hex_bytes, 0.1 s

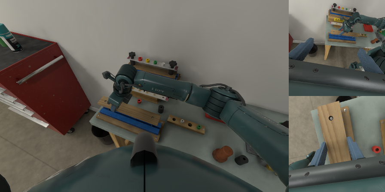R -129 448 339, -34 93 14, 39 1 92, 49. L -390 89 58, 47 54 70, 85 -5 -53, 110. Base. Head 0 49. Camera 557, 0 75 66, 100 0 0

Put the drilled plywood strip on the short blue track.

7CA80288A800800800A3E800800800800800800000800800800800800
